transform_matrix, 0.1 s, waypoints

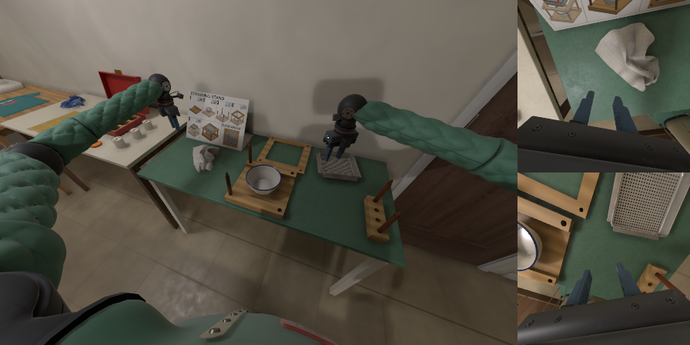R 735 -209 215, 1 0 -100, 39 -92 0, 45. L 880 565 202, 0 0 -100, -58 -81 0, 35. Base. Camera 145 14 681, 69 10 -71, 15 -99 0
right matrix: 0.920 0.393 0.006 0.735 0.393 -0.920 0.000 -0.209 0.006 0.003 -1.000 0.215; gripper: 0.045
left matrix: 0.815 -0.580 -0.001 0.880 -0.580 -0.815 0.003 0.565 -0.003 -0.002 -1.000 0.202; gripper: 0.035
base: 0.000 0.000 0.000

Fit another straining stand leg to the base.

right matrix: 0.917 0.399 0.000 0.724 0.399 -0.917 0.000 -0.245 0.000 0.000 -1.000 0.214
left matrix: 0.815 -0.580 -0.002 0.880 -0.580 -0.815 0.004 0.566 -0.004 -0.002 -1.000 0.202
